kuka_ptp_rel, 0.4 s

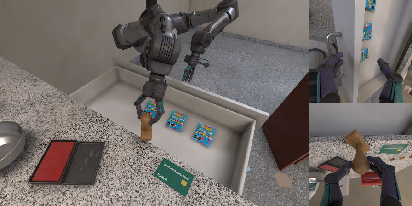R joints 121 -12 -58 57 36 -61 -59, 464 -347 242, 24 -46 -86, 89 46 1, 24, tips 0 -18 95, 8 16 97, -8 18 96. L joints 117 22 67 113 97 38 22, 316 -45 153, 20 -52 -83, 30 -77 56, 61, tips 0 36 97, 8 -36 97, -8 -36 97. Torso joints 221. Camera 677 -477 545, -57 42 -71, 58 82 1

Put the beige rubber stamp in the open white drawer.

R: PTP_REL {A1 -0.09, A2 -6.05, A3 13.88, A4 17.66, A5 -5.49, A6 18.73, A7 6.14}
R: GRIP(9.5)
L: PTP_REL {A1 0.09, A2 0.04, A3 0.18, A4 -0.08, A5 0.32, A6 0.19, A7 -0.22}
L: GRIP(60.9)
SET_torso({t1 -1.3})
